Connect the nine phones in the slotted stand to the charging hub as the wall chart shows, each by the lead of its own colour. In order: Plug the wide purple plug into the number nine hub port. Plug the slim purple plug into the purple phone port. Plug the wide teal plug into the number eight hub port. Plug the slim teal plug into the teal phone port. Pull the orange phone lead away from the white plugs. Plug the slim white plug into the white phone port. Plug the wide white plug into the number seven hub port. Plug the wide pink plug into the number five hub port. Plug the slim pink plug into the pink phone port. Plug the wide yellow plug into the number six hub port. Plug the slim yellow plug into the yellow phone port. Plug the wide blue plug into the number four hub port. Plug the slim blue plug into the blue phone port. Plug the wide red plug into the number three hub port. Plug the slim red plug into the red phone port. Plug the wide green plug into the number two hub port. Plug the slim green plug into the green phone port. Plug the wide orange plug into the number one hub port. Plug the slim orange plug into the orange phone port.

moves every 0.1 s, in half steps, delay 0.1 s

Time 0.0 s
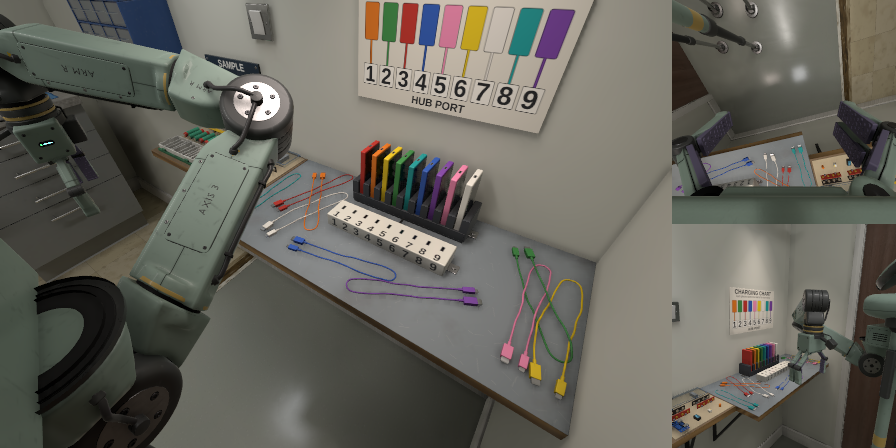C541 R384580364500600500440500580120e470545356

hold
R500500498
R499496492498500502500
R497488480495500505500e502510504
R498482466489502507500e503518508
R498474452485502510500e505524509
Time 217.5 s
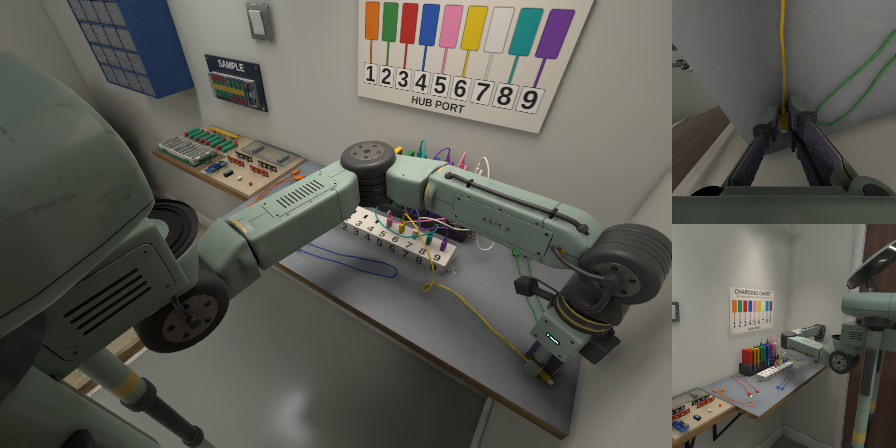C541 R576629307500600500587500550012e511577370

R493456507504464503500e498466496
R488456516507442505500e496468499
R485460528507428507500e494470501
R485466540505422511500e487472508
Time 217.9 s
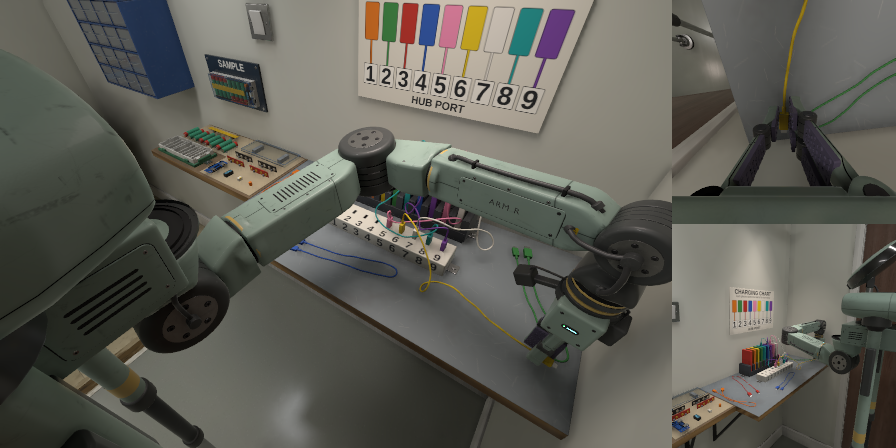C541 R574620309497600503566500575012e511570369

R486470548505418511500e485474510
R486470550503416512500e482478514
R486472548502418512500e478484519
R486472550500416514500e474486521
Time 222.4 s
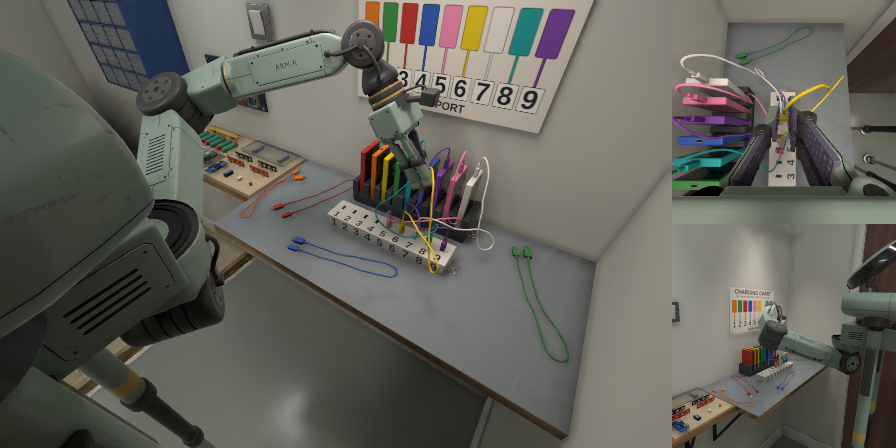C541 R536580377545583467441501420011e422553395

R471442604496500497500e500506502
R484450613498500496500e519502506
R498464613498500496500e537502509
R506478610498500496500e550504512
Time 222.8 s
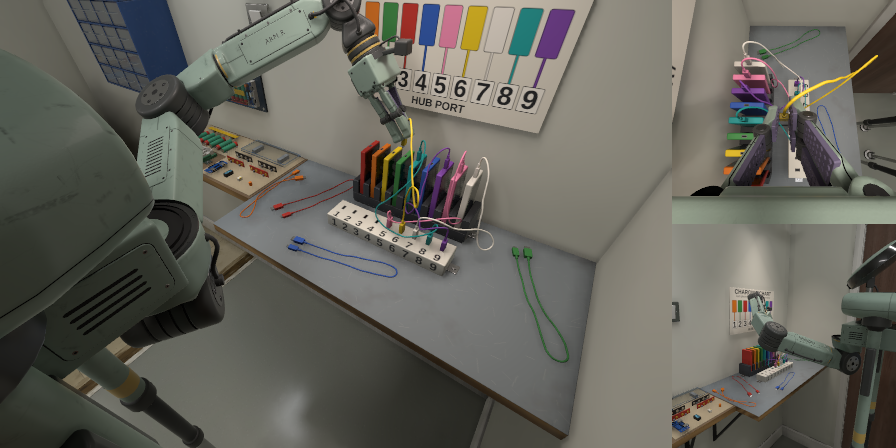C541 R530568400548580464440500420011e421554395

R510508595498500496500e544514513
R509536573e530524512
R508560543e509530511
R507570523e495536509
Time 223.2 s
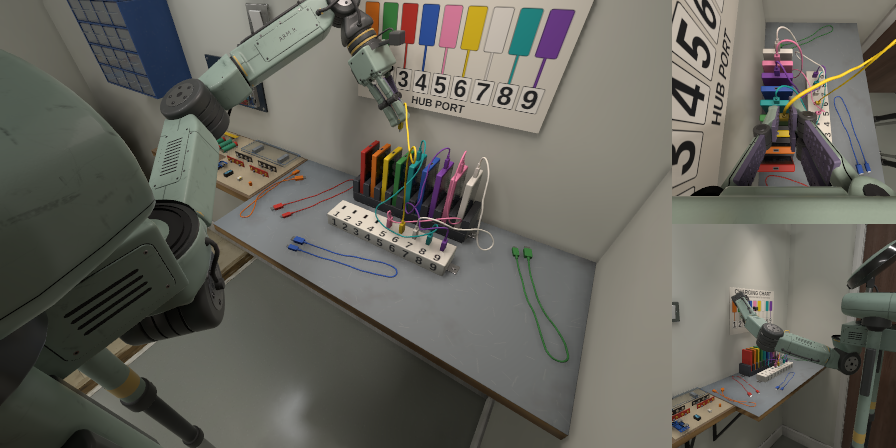C541 R532571418549579463440500420011e430557398

R505560511e489534505
R503540506e495522505
R500522502500500500500e494510501
hold
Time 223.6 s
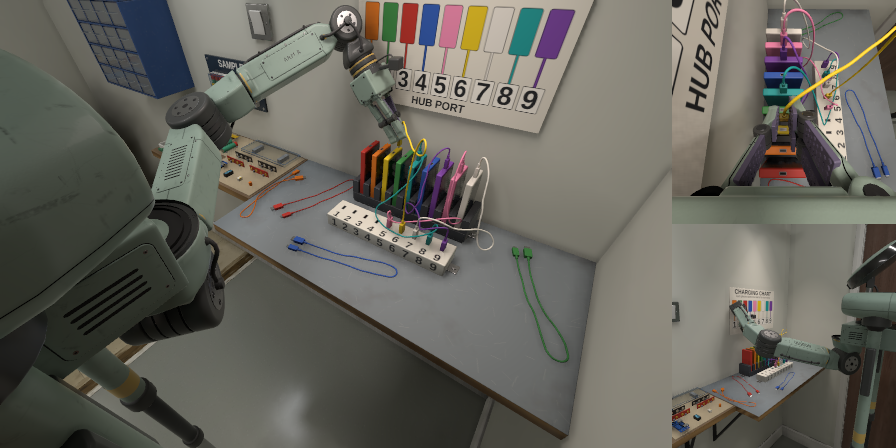C541 R533582420549579463440500420011e429563399

hold
hold
hold
hold
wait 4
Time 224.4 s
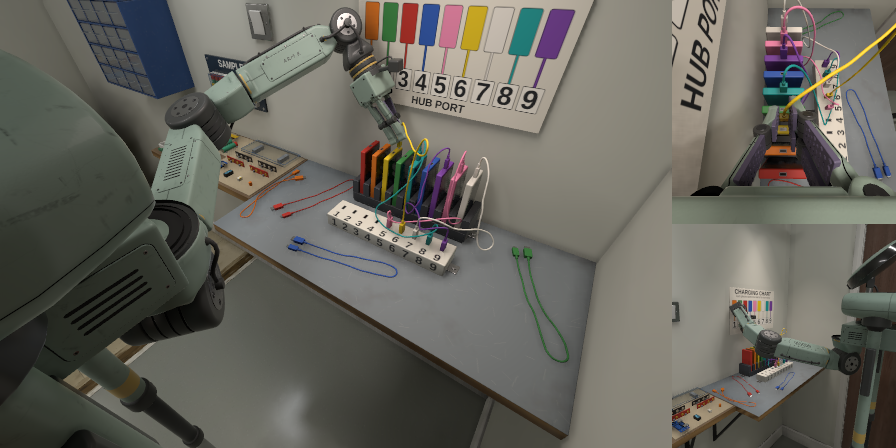C541 R533582420549579463440500420011e429563399

hold
hold
hold
hold
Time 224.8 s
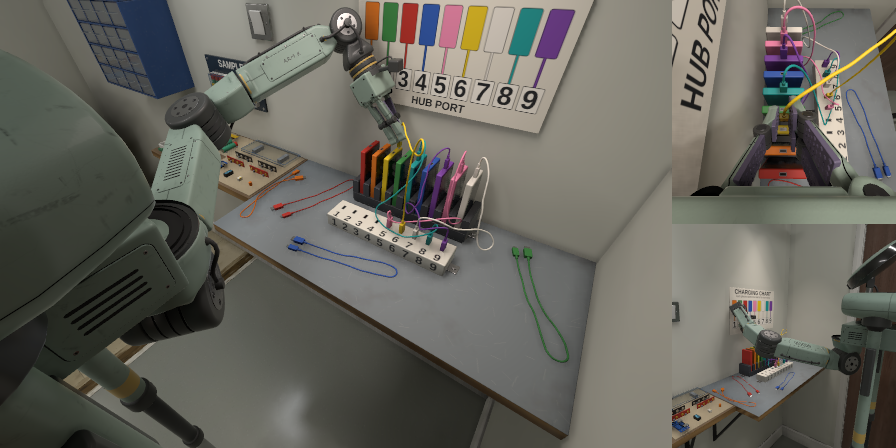C541 R533582420549579463440500420011e429563399

hold
hold
hold
hold
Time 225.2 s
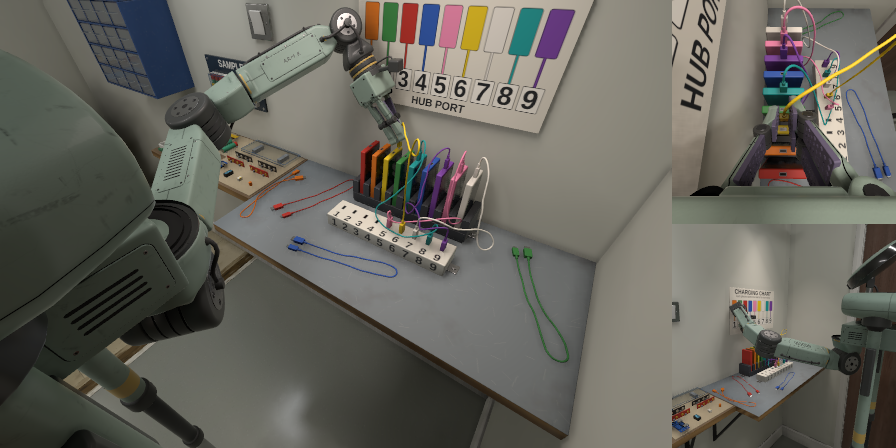C541 R533582420549579463440500420011e429563399

hold
hold
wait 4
R497502504
R493504507
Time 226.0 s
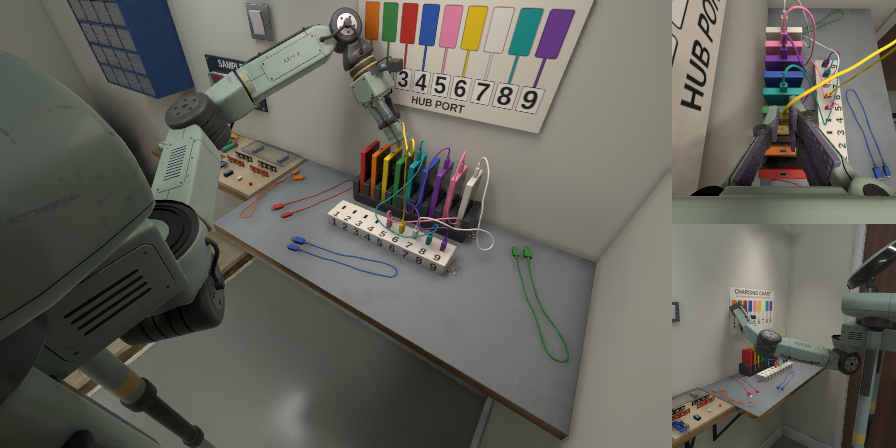C541 R533582420549579463440500420011e429563399

R493504507
R493504507
R493506505
R493506505
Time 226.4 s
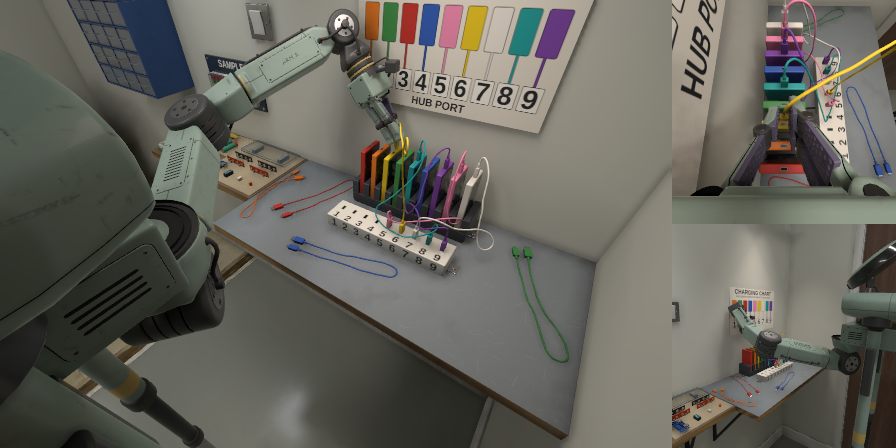C541 R531583422549579463440500420011e428564399

R496508502
R498508502
R498508502
R498508502
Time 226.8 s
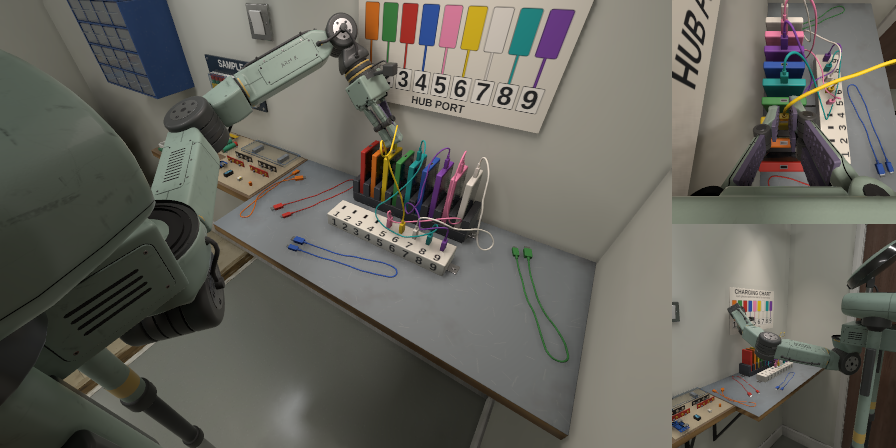C541 R530585422549579463440500420011e427565399

R500510500
R500510500
R500512500
R500514500
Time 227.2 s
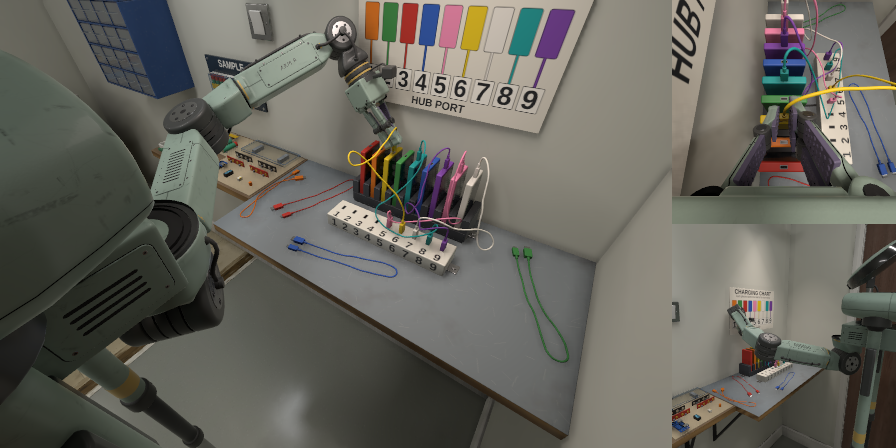C541 R530586422550579463440500420011e427566400

R502518500
R502520500
R502520500
hold
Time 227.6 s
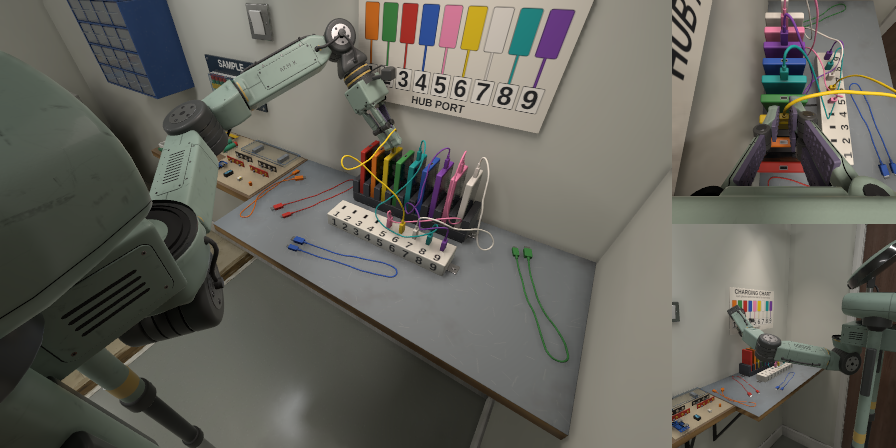C541 R530587422550578463440501420011e426567400

hold
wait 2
R502508500
R502504500500500502510
R502504500500500500509
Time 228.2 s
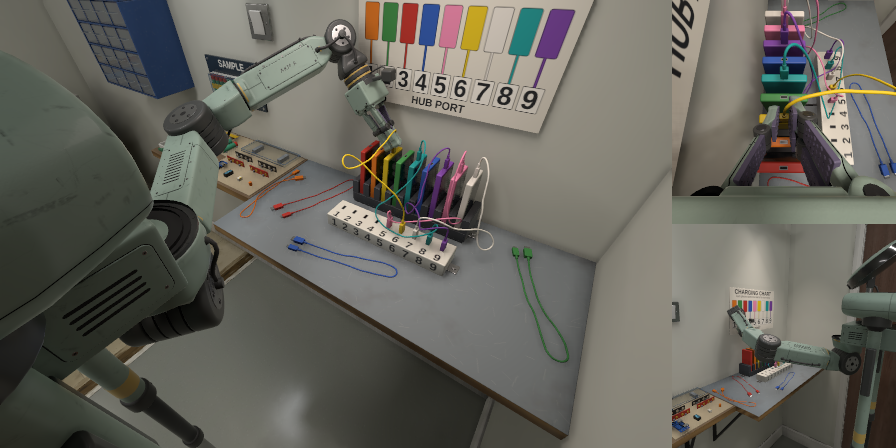C541 R530587422550578463440500420012e426567400

R502502500500500500500
hold
R498496500
R485484510
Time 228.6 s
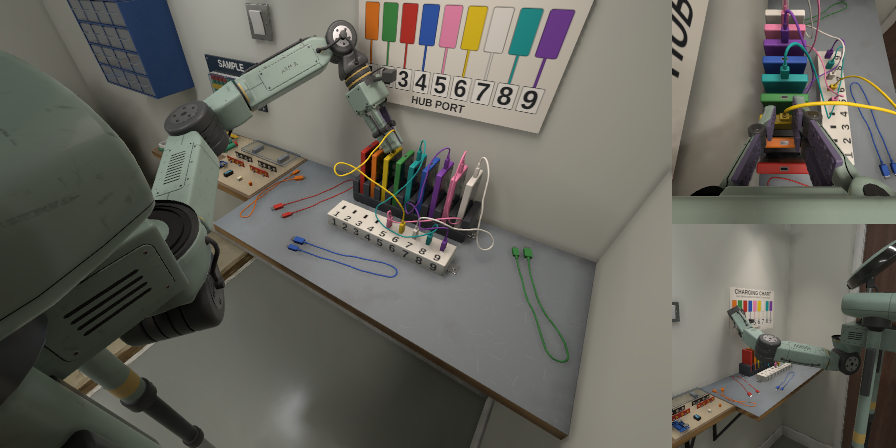C541 R530588422550579463440500420021e427567400

R472470520e493480495
R464456521505500505500
R460450517510500513500
R462448505514500518500
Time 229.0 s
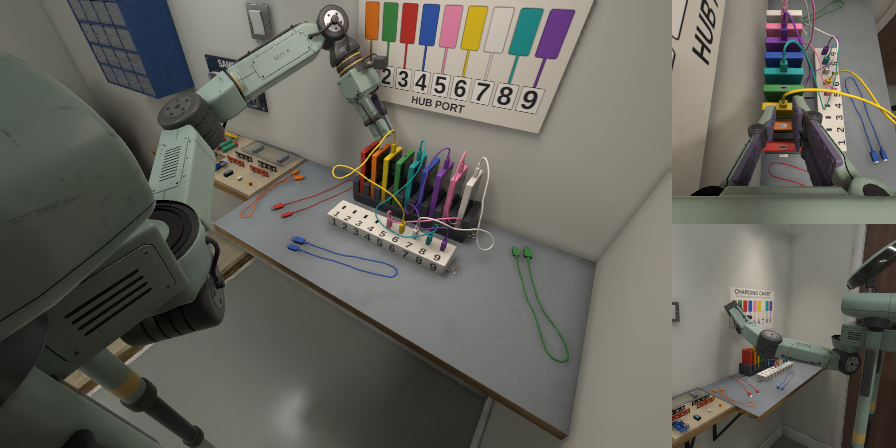C541 R524580426547581465440500420021e426563399

R461450493517498524500
R452466468515498524500e472442473
R441486447512496519500e440458469
R429504430512494517500e417472464
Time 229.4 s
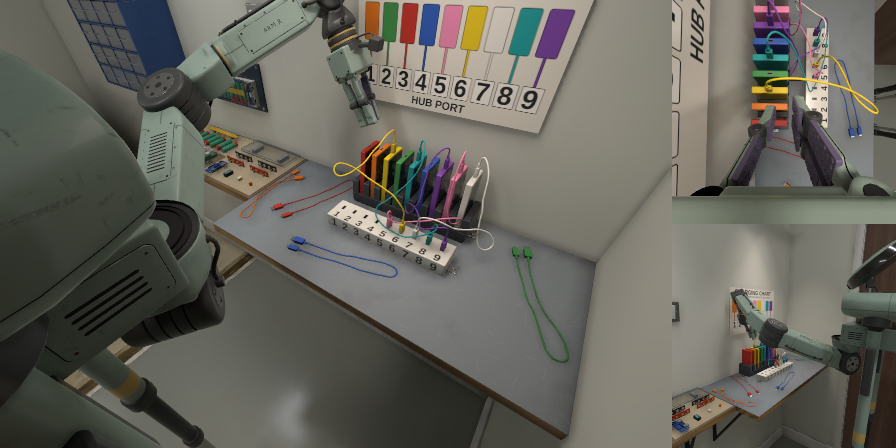C541 R514572422534591475441500419021e423551394

R422518421510494517500e410480459
R423536419508494517500e415498462
R426554427508494517529e426524473
R431572436508492517500e434530476
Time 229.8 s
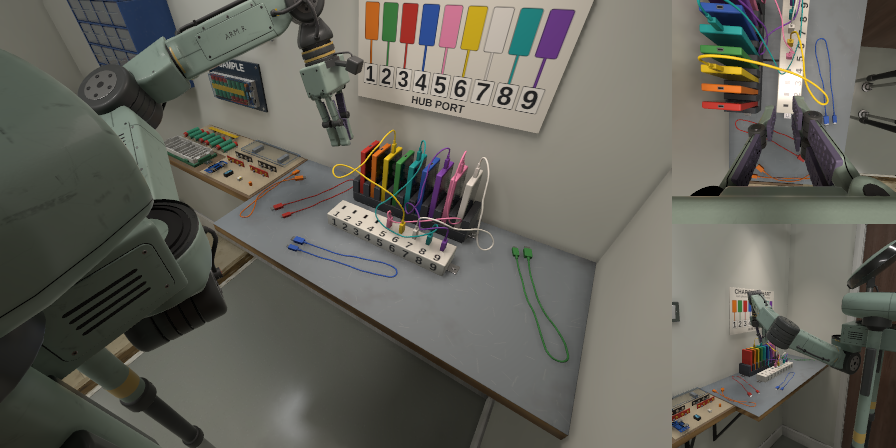C541 R498577406524596485446501416021e405547386

R438584443508492517500
R441592447508494517500
R445592450508494517500
R448590456506494515500
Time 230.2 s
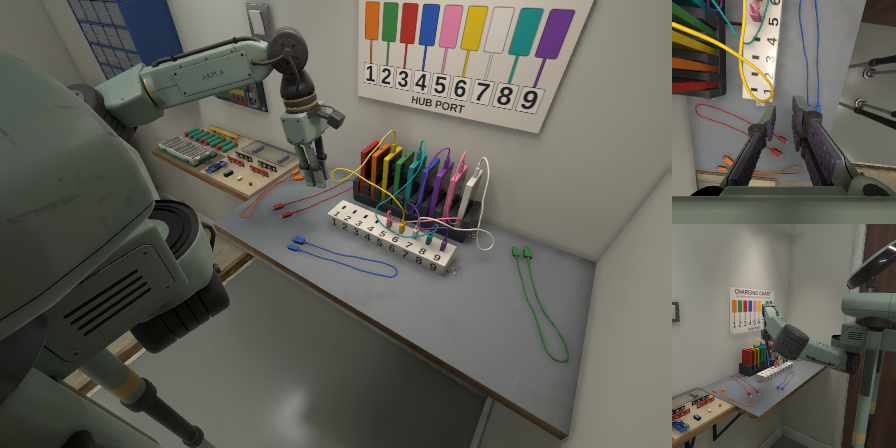C541 R485595394513599494450501413021e391552380

R452586458506494515500e465508476
R462574467506496513500e478502483
R473562475503496512500e489500491
R484546488503496508500
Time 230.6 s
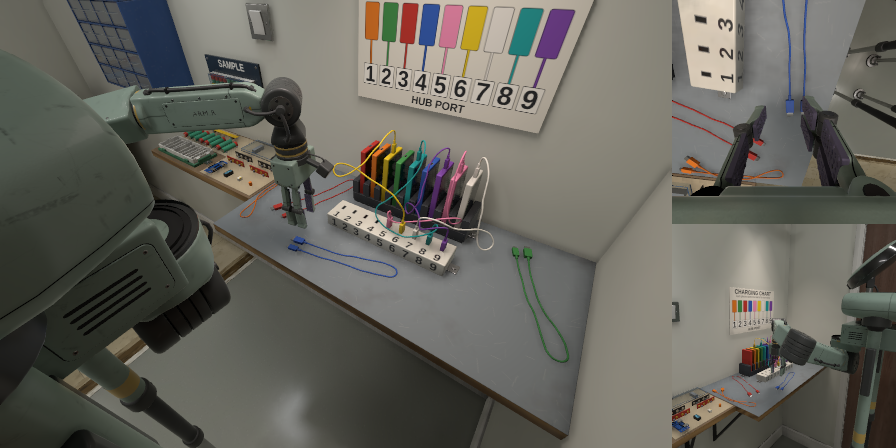C541 R476613386503600499454500411049e384554376

R491530495
R498516496500500502500
hold
hold
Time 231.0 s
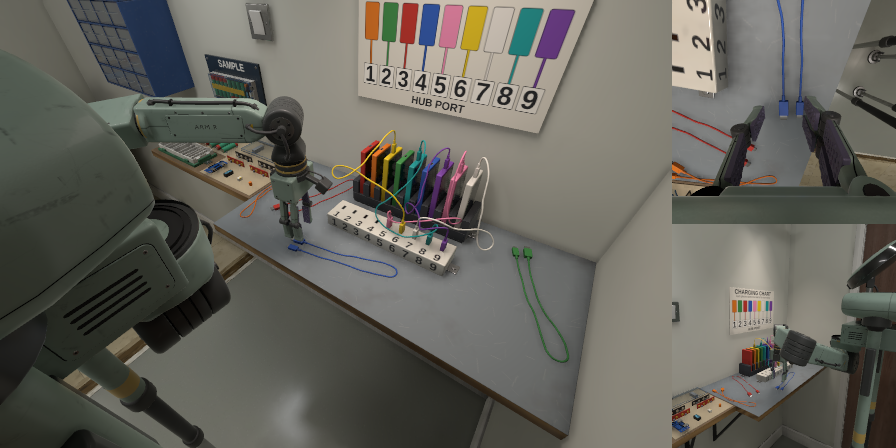C541 R474619384500600500455500411050e384555376

hold
hold
hold
hold
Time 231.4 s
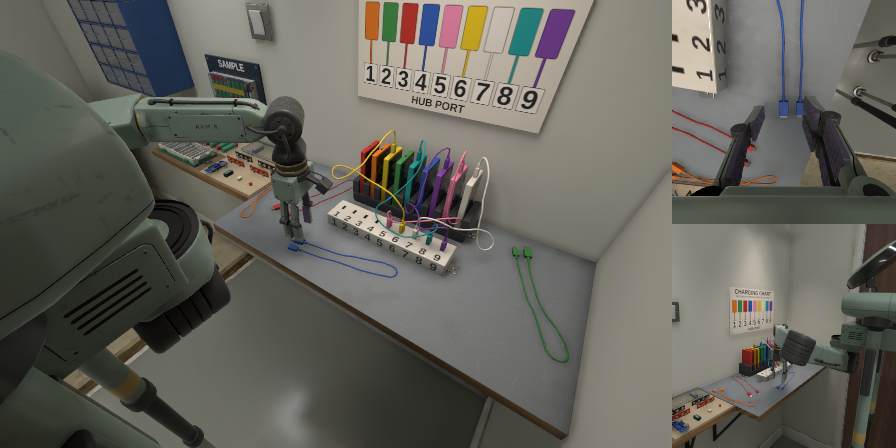C541 R474618384500600500455500411050e384555376

hold
hold
R511516495500498500472
R525532491
R527542489500498500500
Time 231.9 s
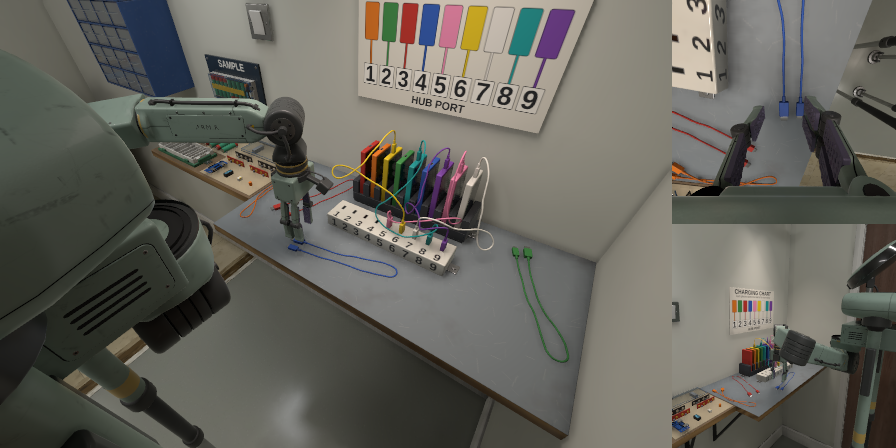C541 R475620384500600500456500410050e385555377

R521542491
R504532498
R488520503
R477510511
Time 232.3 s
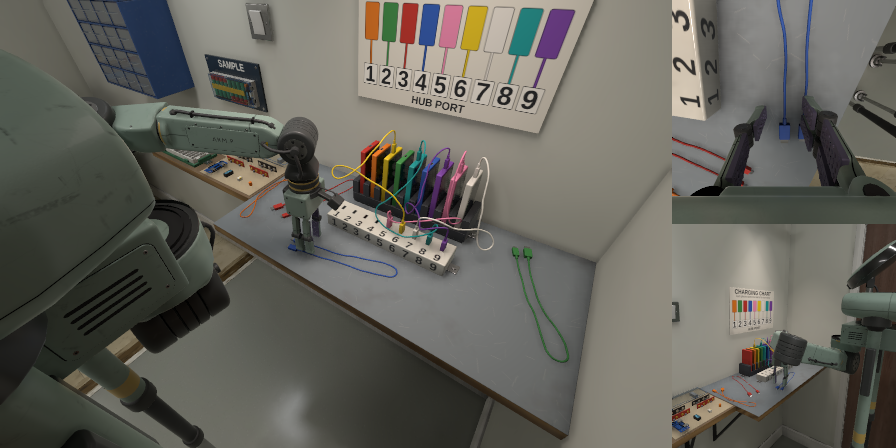C541 R479628383500600500457500410041e389558381

R474510515
R481510510
R490506503500500500492e491496491
R498502500
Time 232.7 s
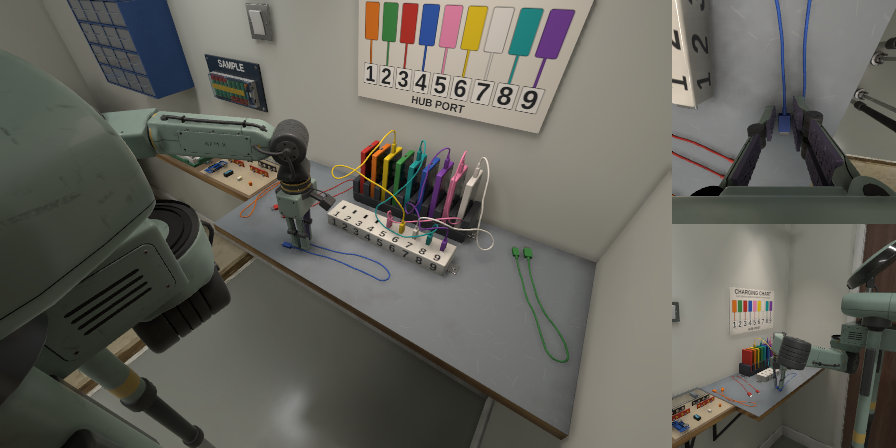C541 R475629385500600499457500410022e385560378

hold
hold
hold
R500498500502500500497
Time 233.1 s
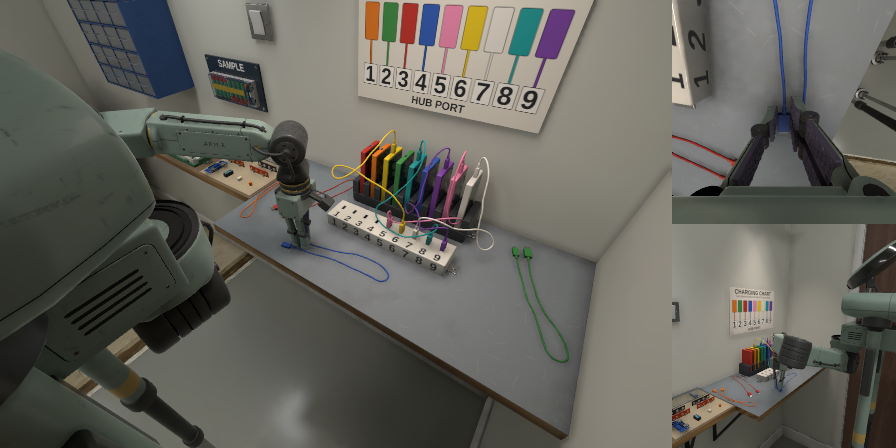C541 R474630385500600500457500410016e385559378

hold
R500500500
hold
R500498500
R500486500498506498500
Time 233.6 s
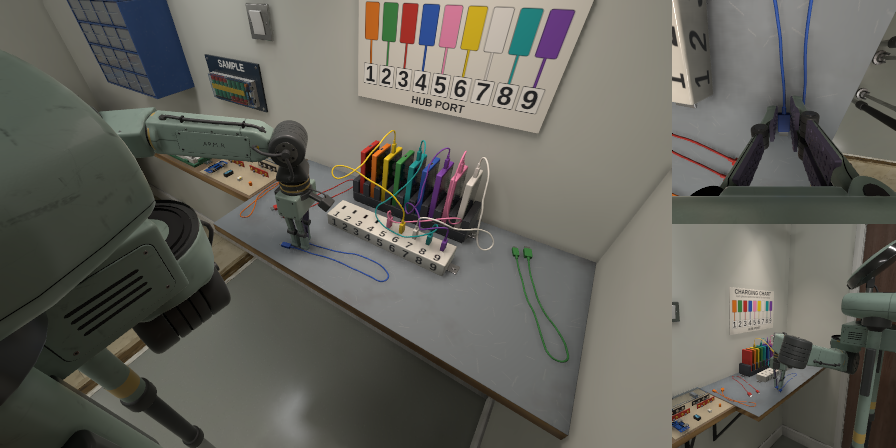C541 R474630385500600500457500410015e385558378

R500472500498514496500
R500468500495534491500
R502468500490554487500
R506470499486568486500
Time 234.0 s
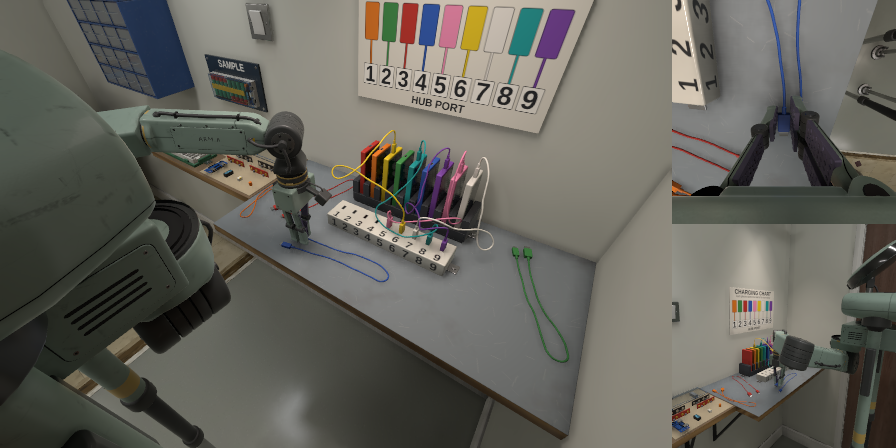C541 R474625385503600498446500416015e382560376

R512472500482576486500
R522478501478580487500e531544536
R531484504477580491500e551536550
R535488506477580495500e568532558
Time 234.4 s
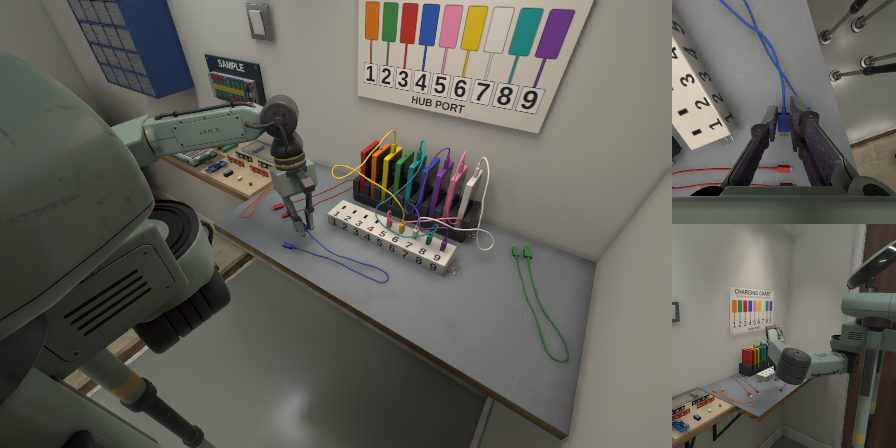C541 R477619385509598482410500456015e383570380

R535488506477582497500e579502554
R533488506478580501500e584448542
R533486506478578503500e595422534
R529488506481570506500e592440529
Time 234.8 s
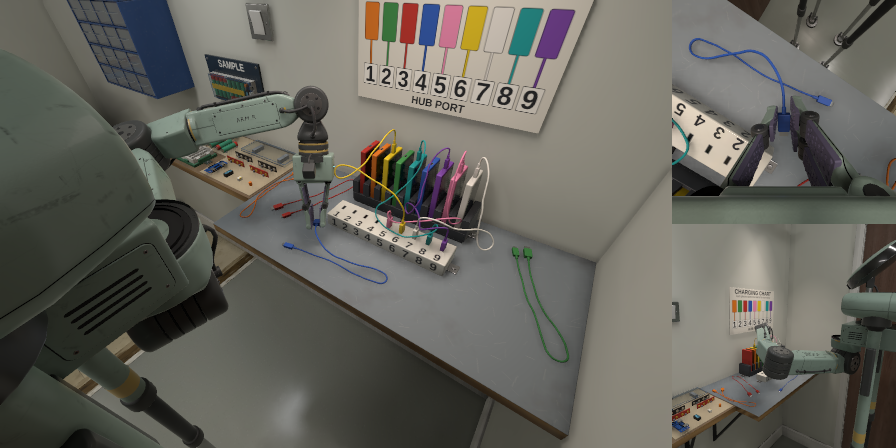C541 R484616386494593463401500515016e400570391

R525494509485558506500e585456521
R522512511491540505500e567482518
R520528514494526503500e548506516
R516530514498514502500e532508510
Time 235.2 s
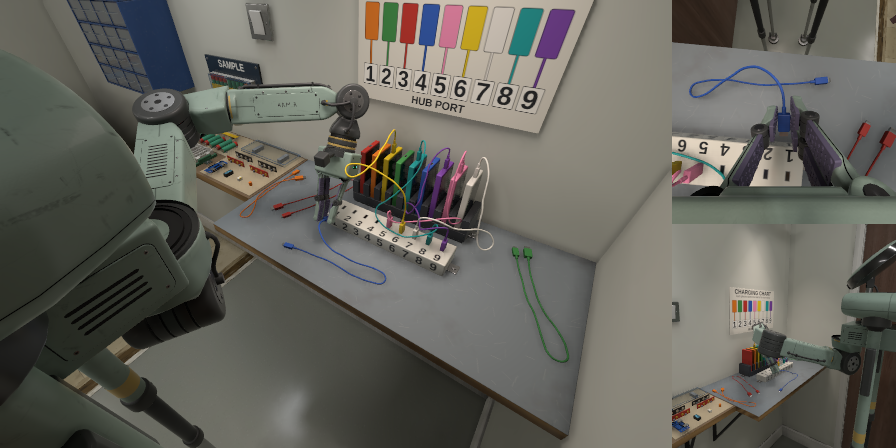C541 R490615388473587459416500555016e417560396

R512522515500504500500e519496504
R510504513e512484498
R510490513e512476497
R510482515e512480497
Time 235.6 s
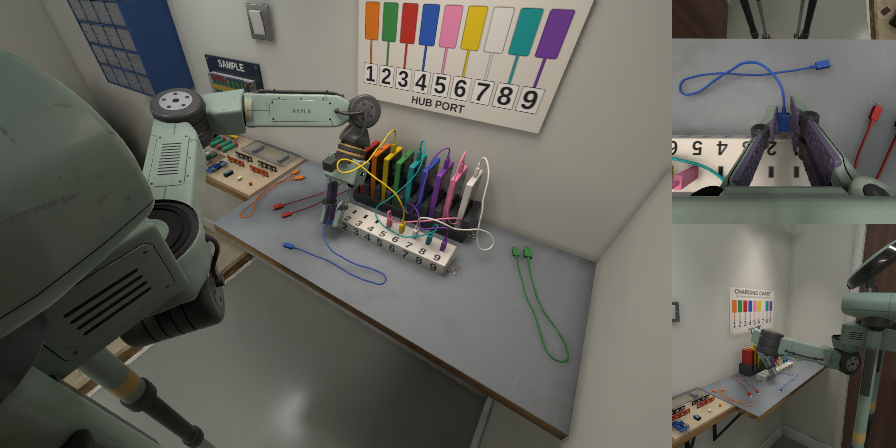C541 R493619391470587460420500560016e423560397

R512480519
R514484518
R512488517
R507494509
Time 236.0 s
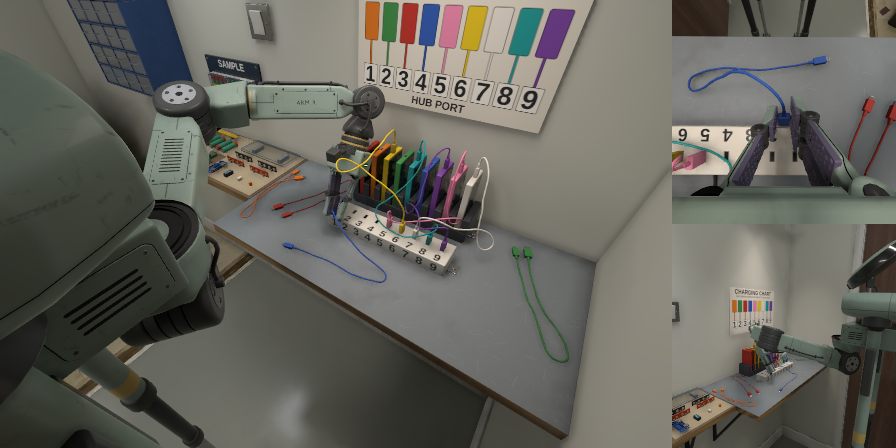C541 R495616394470587460420500560016e426557397

R502500504502500500490
hold
hold
hold
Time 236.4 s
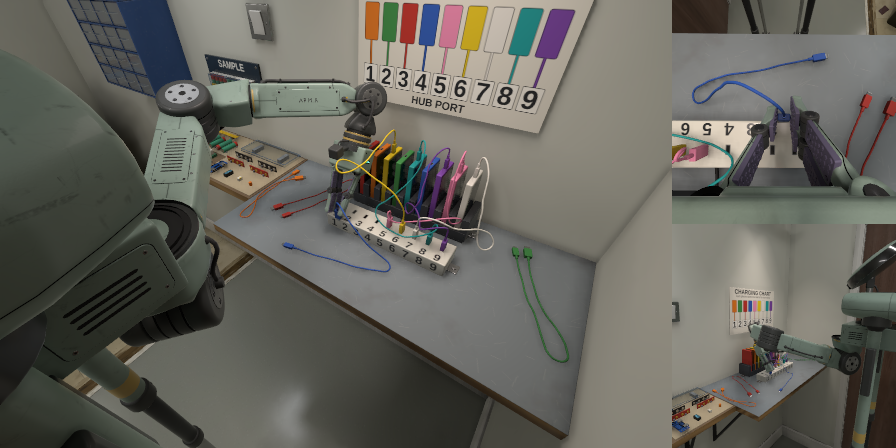C541 R496615395470587460420500560015e427557397

hold
hold
R500482500500496500500
R500464500500488500500
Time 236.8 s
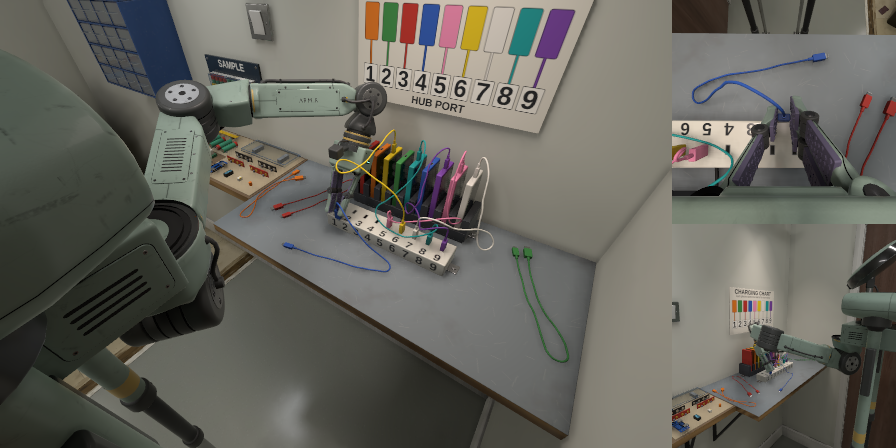C541 R496615395470587460420500560015e427557397

R500454498498472500500
R502456498496454501500e474474485
R512456497494436501500
R522460495494424501500e458500489
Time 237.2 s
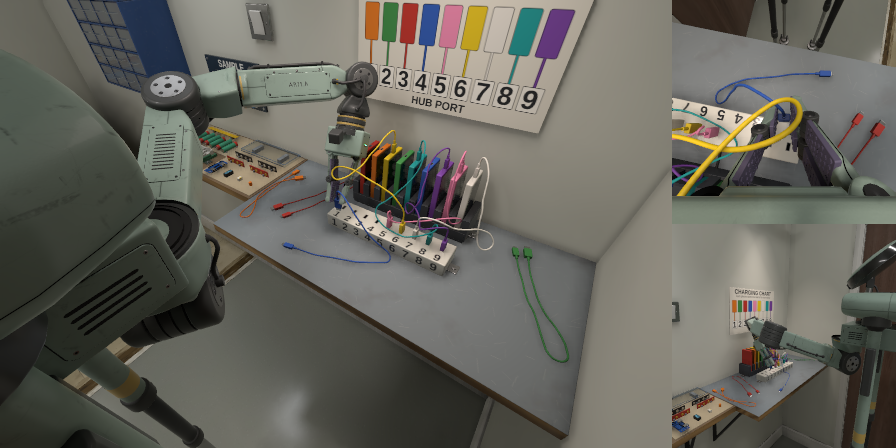C541 R496605395481586453407500537015e423553395

R537470493494422501500e460532501
R551480490494422499500e462536501
R559488489494420499500e464532499
R561490488494420499500e459530495
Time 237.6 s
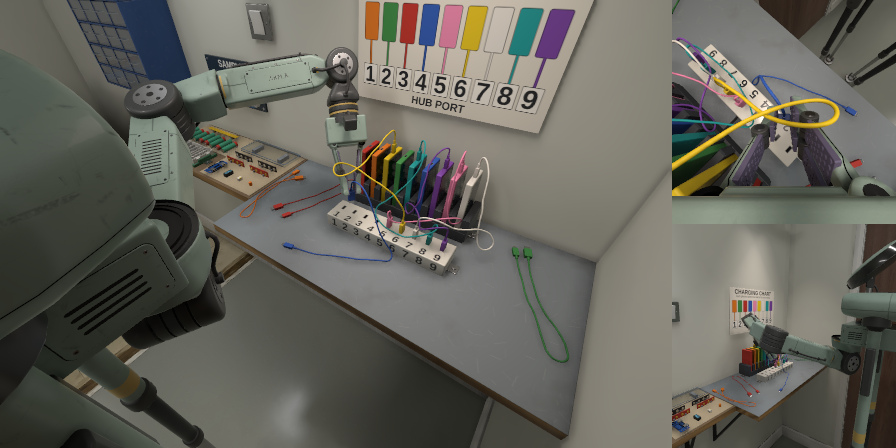C541 R505600393511584447402500480015e415556394

R557490491496424497500e463522493
R553492491495430495500e466500486
R543506492497442494500
R534524496499456496500
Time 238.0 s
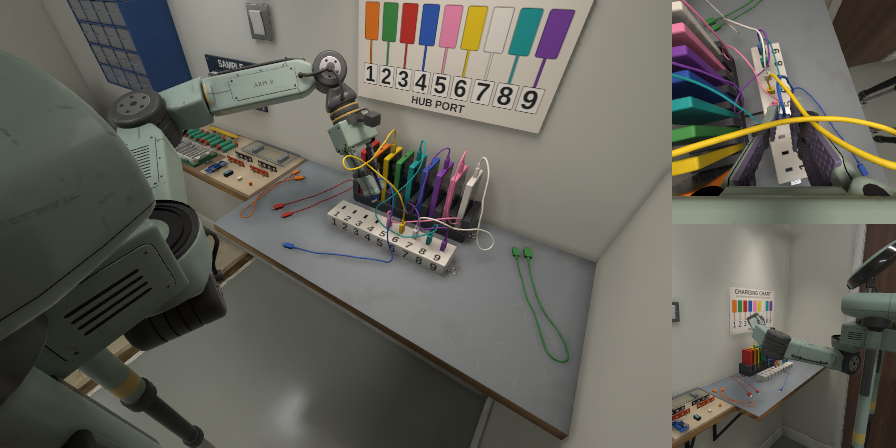C541 R517598391539582458426500432015e408559392

R522544497500472498500
R510556499500486500500
R502552500500494500500
R500534500e498510502
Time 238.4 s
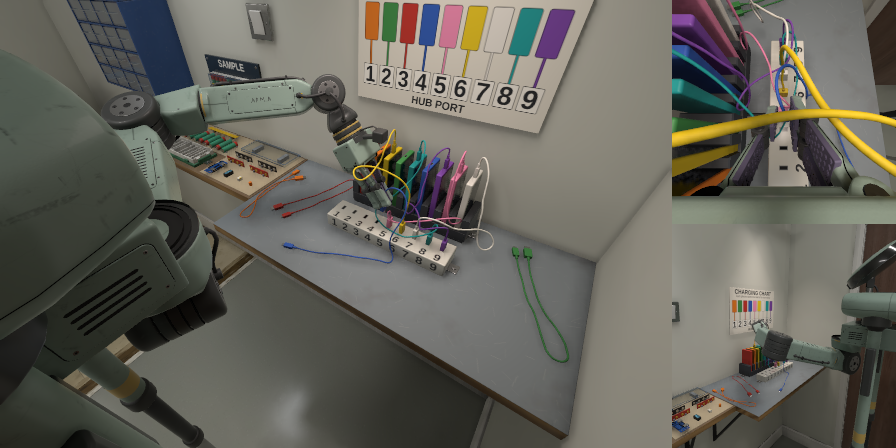C541 R521607391547581465440500420015e405559391

R500516500e500500500
R500506500
hold
hold
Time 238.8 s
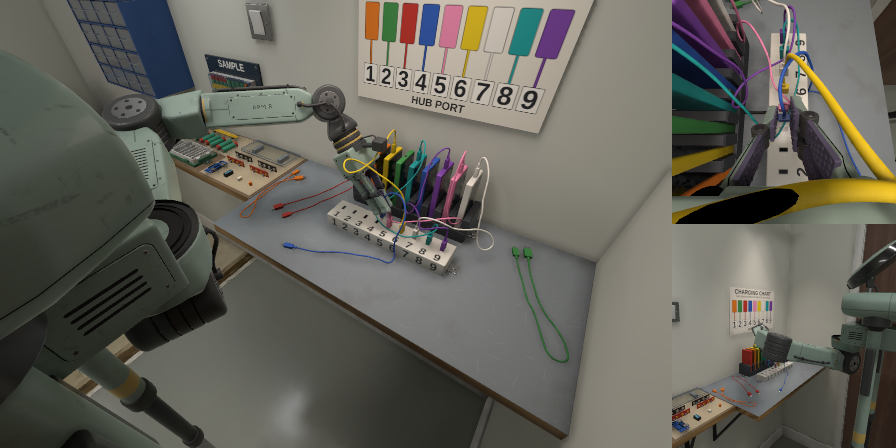C541 R521611391547581465440500420015e405560391

hold
hold
hold
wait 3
R490500501
